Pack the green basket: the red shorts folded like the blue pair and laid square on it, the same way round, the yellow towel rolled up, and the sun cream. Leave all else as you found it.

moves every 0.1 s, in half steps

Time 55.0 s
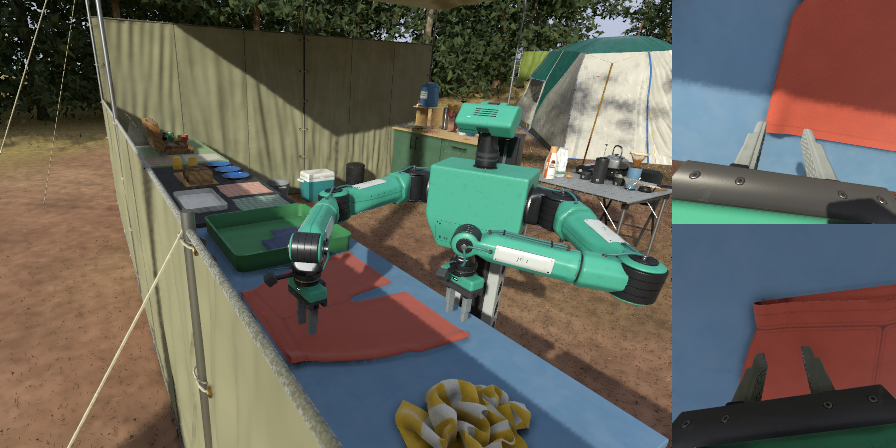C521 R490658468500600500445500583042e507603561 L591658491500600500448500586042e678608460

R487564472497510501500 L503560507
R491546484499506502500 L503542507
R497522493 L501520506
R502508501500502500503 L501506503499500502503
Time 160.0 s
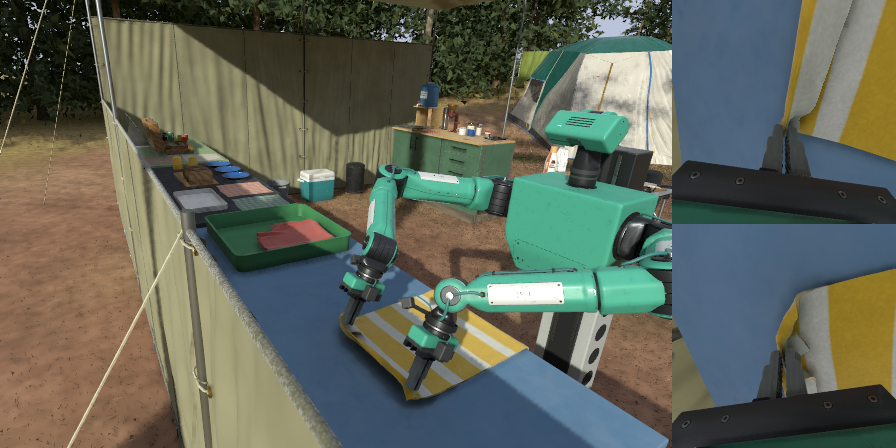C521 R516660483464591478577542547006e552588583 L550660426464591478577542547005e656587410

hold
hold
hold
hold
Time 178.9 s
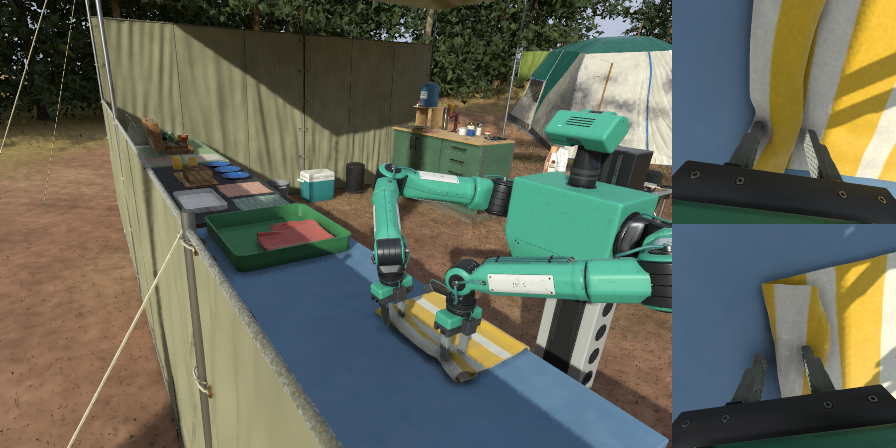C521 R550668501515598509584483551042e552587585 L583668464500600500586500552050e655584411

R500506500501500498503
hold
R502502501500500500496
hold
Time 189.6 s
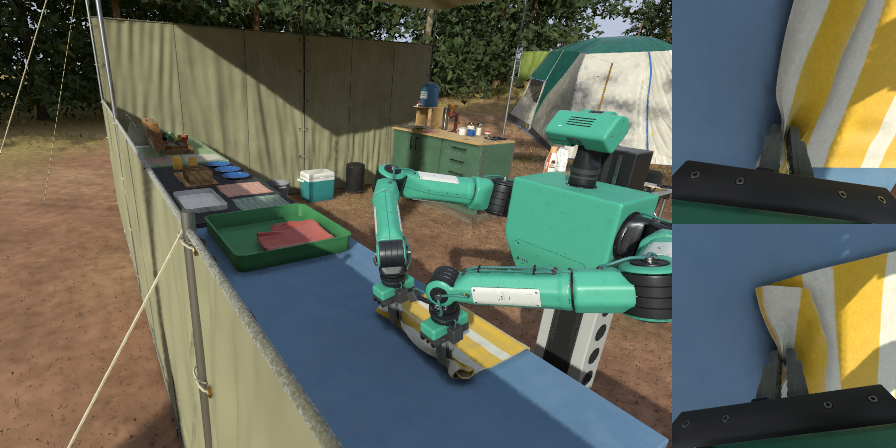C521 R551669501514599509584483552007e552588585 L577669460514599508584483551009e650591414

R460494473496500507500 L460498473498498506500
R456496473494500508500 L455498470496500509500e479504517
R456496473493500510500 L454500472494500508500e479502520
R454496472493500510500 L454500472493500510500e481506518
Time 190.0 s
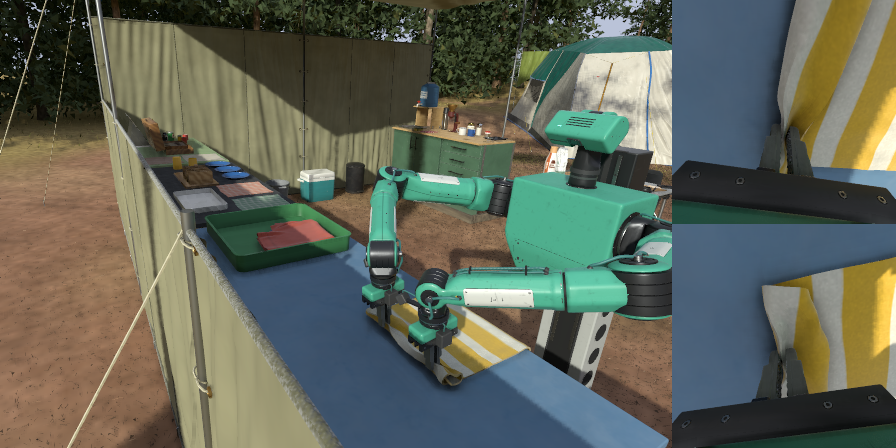C521 R542669495509600505585490552007e552589581 L567669454510599506585488552008e647592417

R454496472493500510500 L455500470492500512500e482506517
R455498470495500511500 L455500470492500512500e481506518
R455498470495500511500 L454500472492500512500
R454498472493500510500 L452500471492500512500
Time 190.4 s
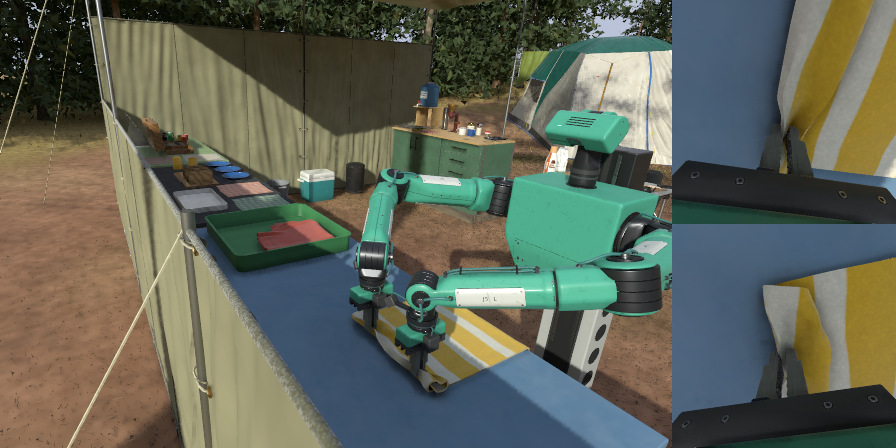C521 R531668489502600501585498553007e553590576 L557669448502600501585497552008e643592421

R456498473493500510500 L454500472493500510500
R456500473493500510500 L455500470493500510500
R455498470493500510500 L455502470495500511500
R454498472493502510500 L455502470495500511500e478512526
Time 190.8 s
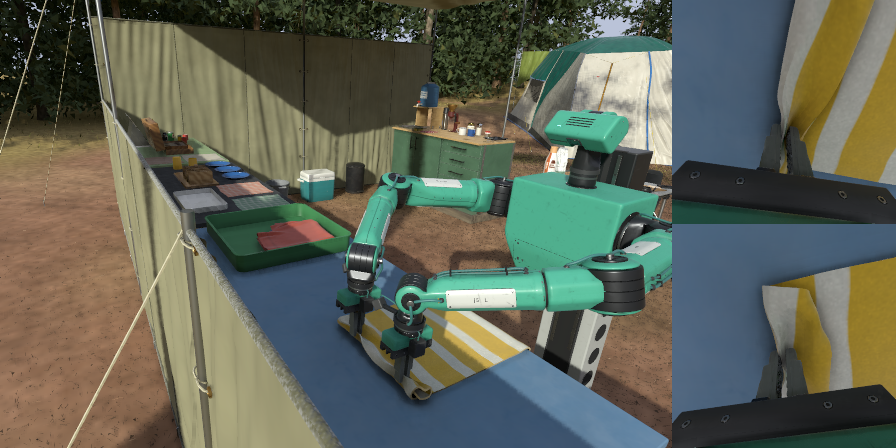C521 R521668483495600497585506552007e554592570 L547669441496600497585505552008e639595425

R454498472495500511500 L454500472492500512500
R456498473495500511500 L454500472492500512500
R458498472493500510500 L456502473493500510500
R466498479494500508500 L465502477494500508500
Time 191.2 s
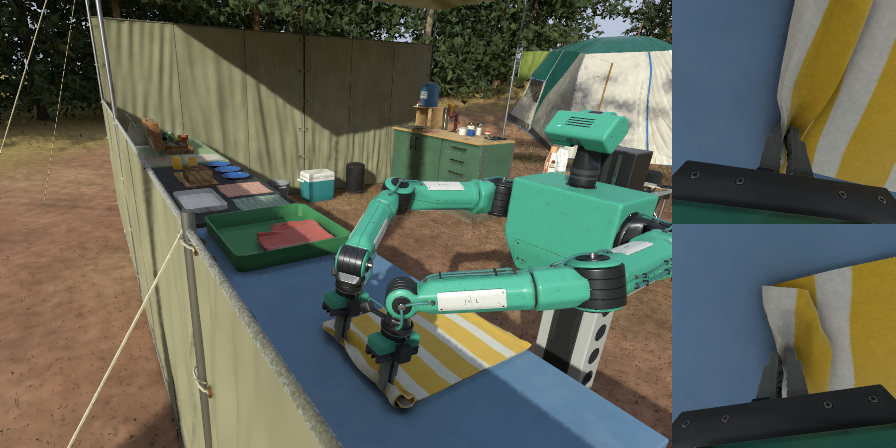C521 R511668477488599493584514552007e556595564 L536668435489599493585513552008e635597431

R478498486496500507500 L477502484496500507500
R488498492 L489500491
hold
L500502500
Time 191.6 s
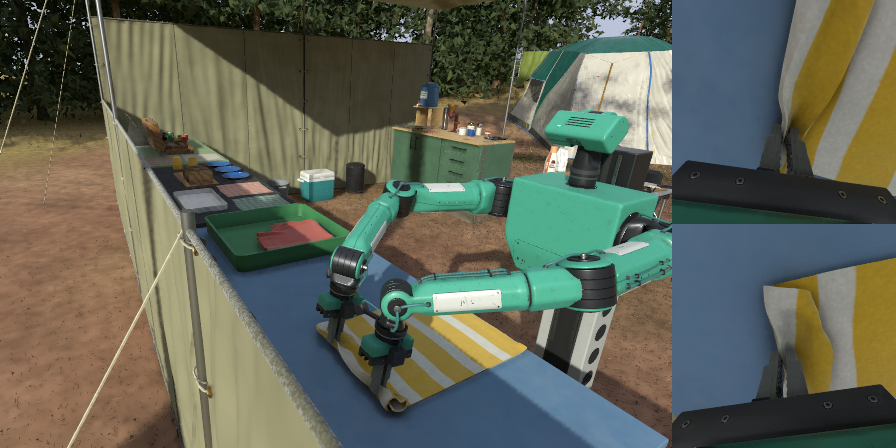C521 R507668475485599491584517551006e557596562 L533668433486599491584516551008e633598433

hold
hold
R503488502497500505500 L503490499496500507500
R503476502493500510500 L503478499492500512500
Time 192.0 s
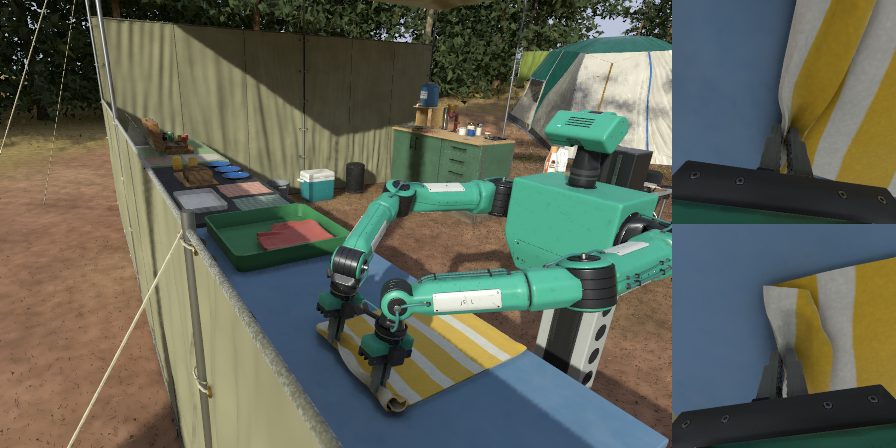C521 R508668475484598490584519551007e556595563 L533668433485598490584518551008e634597432

R505466503491502518500e494468527 L506468502491500518500e522468474
R508464506488502521500e493466532 L508466503487500523500
R508470506486500522500e494468534 L507470504486500524500
R508484506486500522500e495480533 L508482506486500524500
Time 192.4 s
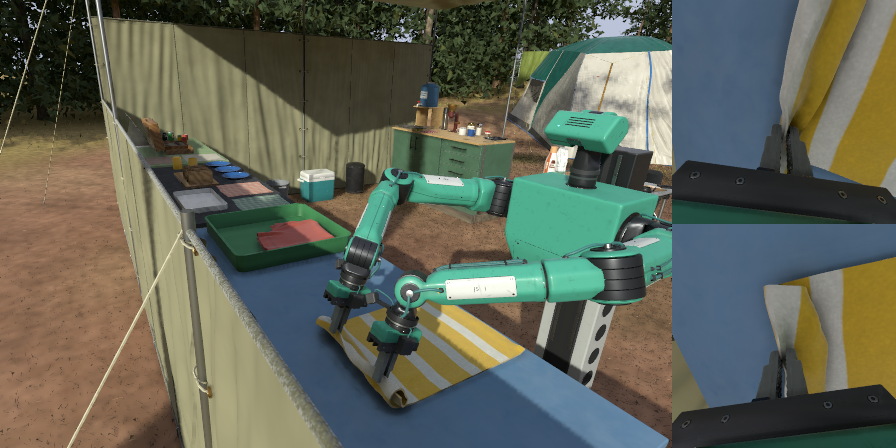C521 R509661475470594482580535548006e555587571 L534662434470594482580535549008e640589425

R508492506487500523500 L507490504484500523500
R508492506487500523500 L509492504486500522500
R511490505484500523500 L510490507487502523500
R512490508484500523500 L511490505486502524500
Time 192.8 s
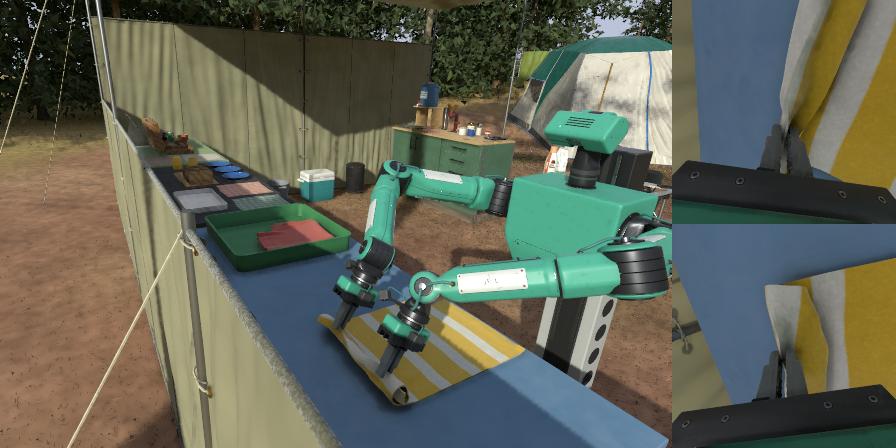C521 R510660476454585473572553544006e554583578 L536660434455585472572553544008e645584421

R515494510487500523500 L513492509484500523500
R517494511487500523500 L518494509486500522500
R523496513487500520500 L523496513488500521500
R530500516488500518500 L529500517488500521500e507498493
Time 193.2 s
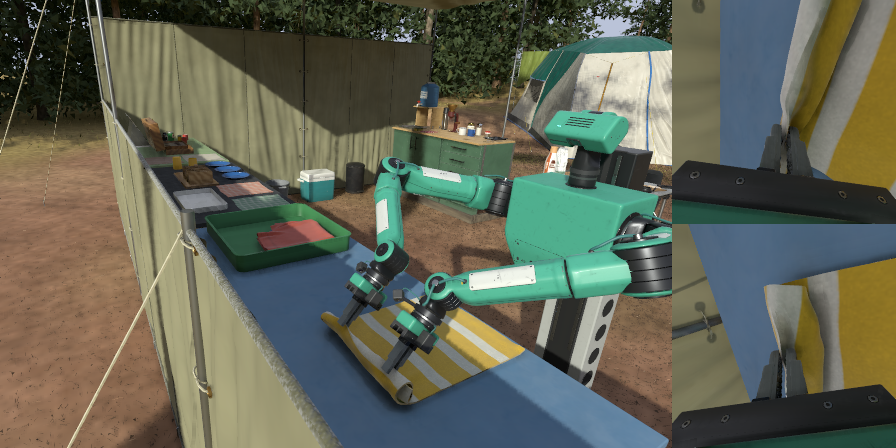C521 R514659479441573465562569538006e553582583 L539659437441573465562569538008e649582418

R533510519490500515500 L532508521490500515500
R533520519493500510500 L530518520493500510500
R530528520496500507500e497516505 L531528518496500507500
R529528517e497518501 L529530517497500505500
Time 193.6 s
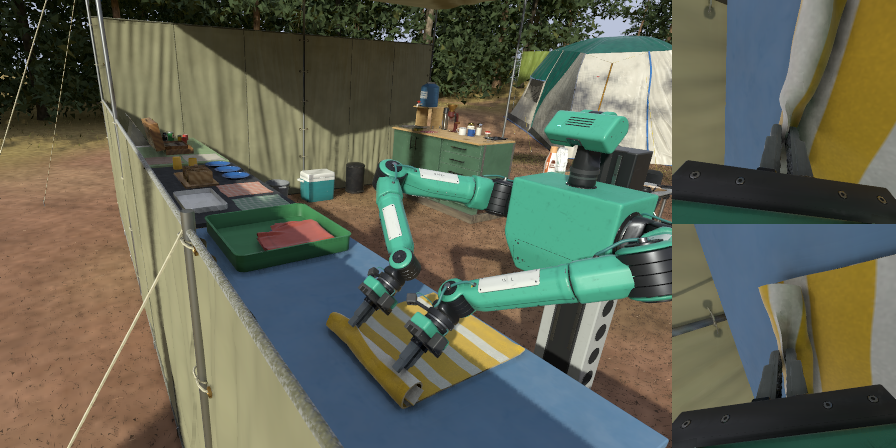C521 R521663483435565460556576534006e552585587 L546663441435565461556576534008e650583416

R523520513499500504500e497518501 L523522513
R517514511 L516514508
R510508507500500500500 L511506505
hold
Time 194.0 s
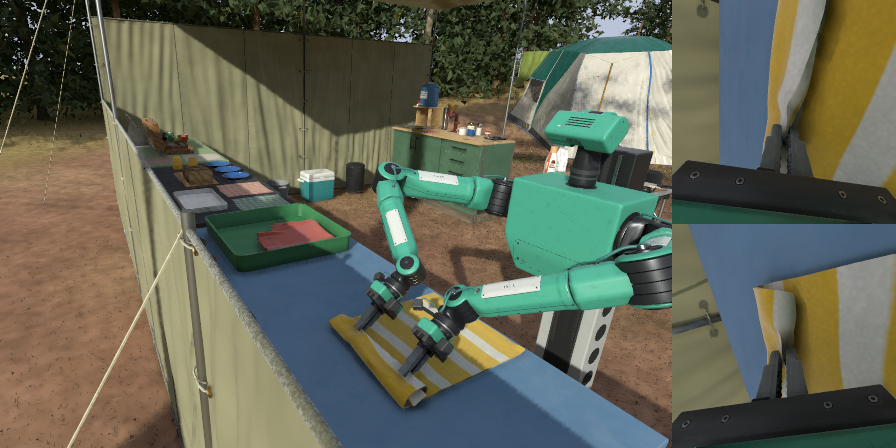C521 R524666485434564460555577533006e552587588 L549667443434564460555577533008e650585415

hold
hold
hold
R500496500500500500514 L500496500500500500514
R498492499 L497494498
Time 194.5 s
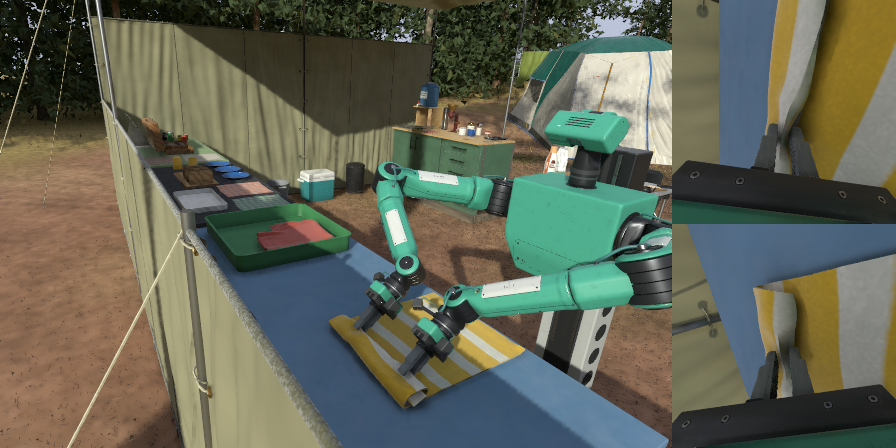C521 R524666485434564460555577533020e552587588 L549667443434564460555577533022e650585415

R497490498 L497492498
R498490499 L498490499
R508488503 L508486503
R516482508 L518482509
